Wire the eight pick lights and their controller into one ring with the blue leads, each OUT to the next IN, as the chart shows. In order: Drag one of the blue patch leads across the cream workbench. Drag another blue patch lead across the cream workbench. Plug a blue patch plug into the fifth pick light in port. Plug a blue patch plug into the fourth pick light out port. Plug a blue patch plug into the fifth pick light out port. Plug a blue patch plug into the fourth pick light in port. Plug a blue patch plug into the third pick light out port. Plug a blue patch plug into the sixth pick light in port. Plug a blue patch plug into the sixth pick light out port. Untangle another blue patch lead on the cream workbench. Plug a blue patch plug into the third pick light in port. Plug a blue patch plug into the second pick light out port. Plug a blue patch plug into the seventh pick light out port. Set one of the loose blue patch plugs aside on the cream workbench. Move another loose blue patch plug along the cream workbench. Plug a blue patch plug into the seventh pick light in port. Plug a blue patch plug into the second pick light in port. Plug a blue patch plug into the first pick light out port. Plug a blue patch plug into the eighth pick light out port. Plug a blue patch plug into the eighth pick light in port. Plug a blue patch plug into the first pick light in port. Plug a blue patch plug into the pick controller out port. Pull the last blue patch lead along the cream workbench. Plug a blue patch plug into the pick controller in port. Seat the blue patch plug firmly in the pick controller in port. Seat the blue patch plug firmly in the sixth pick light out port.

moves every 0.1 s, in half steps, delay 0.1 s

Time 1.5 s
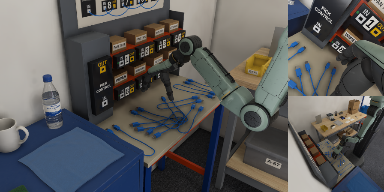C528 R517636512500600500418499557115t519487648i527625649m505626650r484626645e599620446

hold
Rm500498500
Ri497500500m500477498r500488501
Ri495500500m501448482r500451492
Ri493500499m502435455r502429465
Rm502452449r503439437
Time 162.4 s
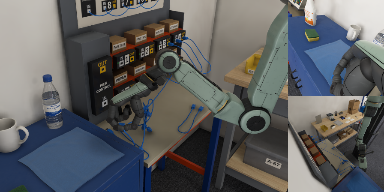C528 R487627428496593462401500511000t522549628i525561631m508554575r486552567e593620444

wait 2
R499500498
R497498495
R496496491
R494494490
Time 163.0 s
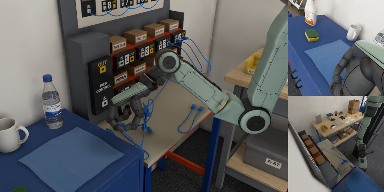C528 R486627428496593462401500511000t522549628i525561631m508554575r486552567e592620444

R494494490
R494496490
R495496488
R495494488
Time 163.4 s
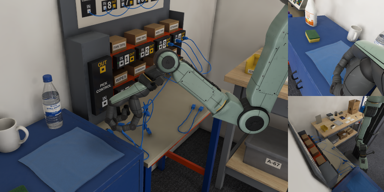C528 R485626426496593462401500511000t522549628i525561631m508554575r486552567e591620444

R494494490
R494496490
R495496488
R495496488
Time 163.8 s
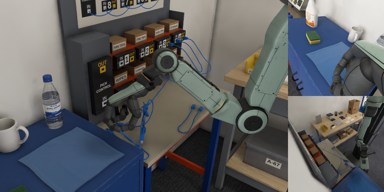C528 R484625424496593462401500511000t522549628i525561631m508554575r486552567e589620444

R494496490
R494494490
R495494488
R495494488
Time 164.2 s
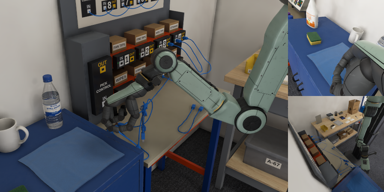C528 R483624422496593462401500511000t522549628i525561631m508554575r486552567e588620444

R493494488
R493496488
R495496488
hold
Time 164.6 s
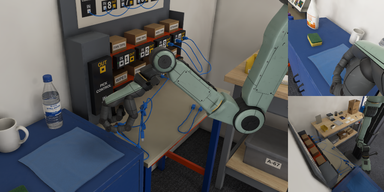C528 R482624421496593462401500511000t522549628i525561631m508554575r486552567e586619443

hold
hold
hold
hold
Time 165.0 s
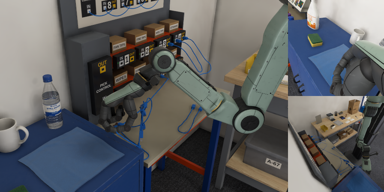C528 R482623420496593462401500511000t522549628i525561631m508554575r486552567e586619443

hold
R506482516498502499500
R514462535496504499500
R520450549494506500500
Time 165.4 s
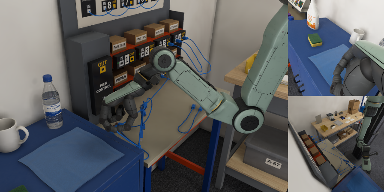C528 R483621423495592461401500512000t522549628i525561631m508554575r486552567e586619444

R522444558494508500500
R523442562494508500500
R522442564494508500500
R524448566492508500500
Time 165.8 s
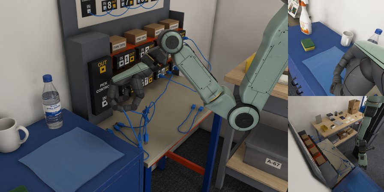C528 R488608435492590457402499518000t522549628i525561631m508554575r486552567e583619448

R525452569491510502500
R526456573491512502500
R528462576491514502500
R527466577491514502500
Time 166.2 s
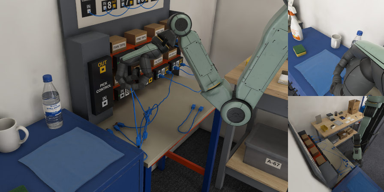C528 R493598450486586451404499526000t522549628i526561631m508554575r486552567e581618454

R527470579491514502500
R527472579491516502500
R527472579491516502500
R529472580491514502500
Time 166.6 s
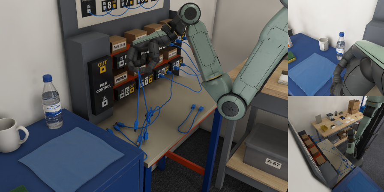C528 R499591467478582447407499537000t522549628i526561631m508554575r486552567e582617462

R529474578491514502500
R528478574493516502500
R527482571495516503500
R528486567496514501500
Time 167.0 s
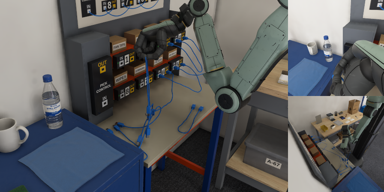C528 R505586484470578445412499548000t522549628i526561631m508554575r486552567e583615470

R527490563498514501500
R526494559498514499500
R525496554498512499500
R526496552500512500500
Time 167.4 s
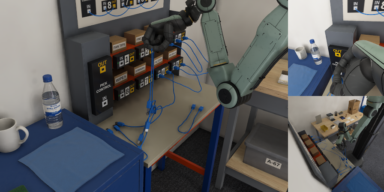C528 R510584497463576447418500557000t522549628i526561631m508554575r486552567e585614475

R526498550502512501500
R525500548501512498500
R525500548501512498500
R524500550500512500500
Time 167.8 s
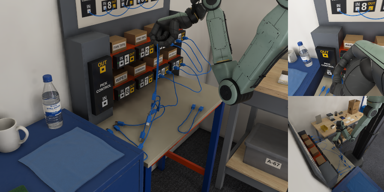C528 R516584509459576450423500564000t522549628i526561631m508554575r486552567e588613478

R525500548500512500500
R523500545502512501500
R519500538502510501500
R511500521501506498500
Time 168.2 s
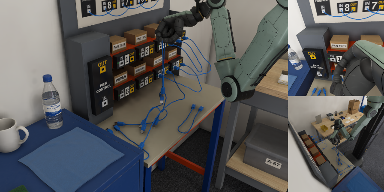C528 R521584519454576454429500571000t522549628i526561631m508554575r486552567e591613481

hold
R500500500
hold
hold
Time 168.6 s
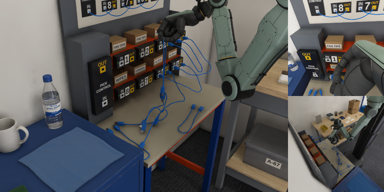C528 R522584521454577455431500572000t522549628i526561631m508554575r486552567e591613482

hold
hold
hold
hold
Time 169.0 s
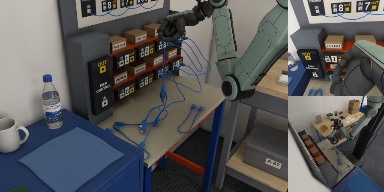C528 R522584521454577455431500572000t522549628i526561631m508554575r486552567e591613482

R508508510503506497500
R517516521506510493500
R521520524506512491500
R521520524506514491500
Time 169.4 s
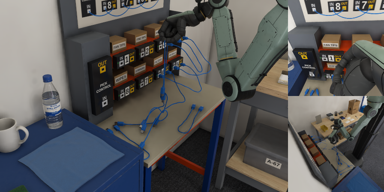C528 R524586524454579460434501575000t522549628i526561631m508554575r486552567e592613481

R521520524507514489500
R521520524507514489500t503514492i503485490
R521522524507512489500t502510494i502488492m500500499r500500499
R520522526507512489500t502508496i502491494
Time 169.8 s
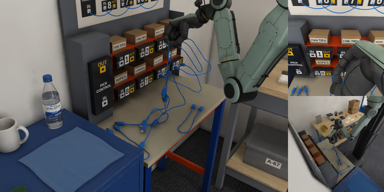C528 R529591530457584468443501582000t522549628i526561631m508554575r486552567e593614479

R520522526506514491500
R521522524506514491500i502490494
R521520524507514489500i502491494m500500501r500500501
R518520525507514489500t502508496
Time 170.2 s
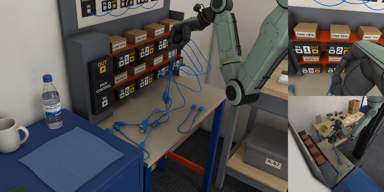C528 R534596536460588476451501587000t522548628i525561631m508554575r486552566e594615476

R517520523506512491500t502510495i502489493
R516518519506510491500t502509496i502490494
R511510511t502508496i502491494
R503502503502502499500
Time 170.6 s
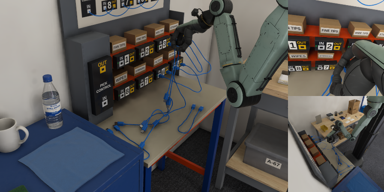C528 R538601541464592483459501591000t522548628i526561631m508554576r486552567e594616474

hold
hold
hold
hold
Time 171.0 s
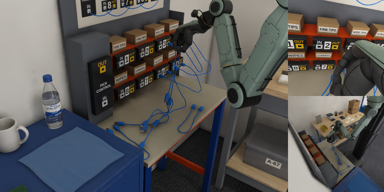C528 R538601541464592484459500591000t522548628i525561631m508554576r486552567e594616474

hold
hold
hold
hold
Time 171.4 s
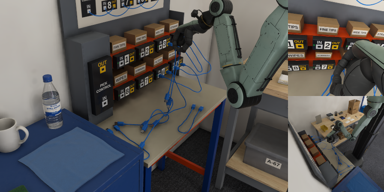C528 R538601541464592484459500591000t522548628i525561631m508554576r486552567e594616474

hold
hold
hold
hold
